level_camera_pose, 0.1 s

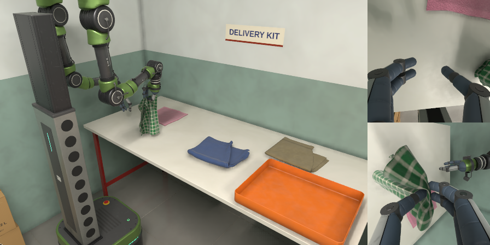R -251 630 1714, -48 74 47, -53 -67 52, 2, tips 0 -10 144, 12 8 146, -12 9 147. L -433 796 1916, 20 98 -6, 75 -19 -63, 45, tips 0 31 145, 12 -30 146, -12 -30 146. Base. Camera 1704, -1 43 90, 100 2 0
R437658679452574547447433552002t500500500i500500500m500500500 L392699729520598494575481437045t500500500i500500500m500500500 B500500500

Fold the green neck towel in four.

R439663676452574547447433552000t500523487i500481490m500479489 L392699729520598494575481437044t500501500
